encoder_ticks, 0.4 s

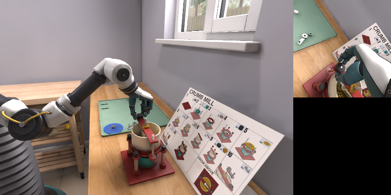R joints 45 42 83 44 -91 -10, 567 -490 188, -1 -1 -100, 99 10 -1, 32, tips 15 23 124, 24 70 126, 6 70 126, -10 41 64, -22 40 58. Torso joints 308. Base. Camera 228 -965 490, 58 73 -36, 79 -62 1
2565,2524,2990,2552,1018,1932,32,15,23,124,24,70,126,6,70,126,-10,41,64,-22,40,58,308,0,0,2048

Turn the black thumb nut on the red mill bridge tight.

2745,2507,2714,2701,897,1438,31,15,23,124,24,70,126,6,70,126,-10,40,65,-22,39,60,308,0,0,2048
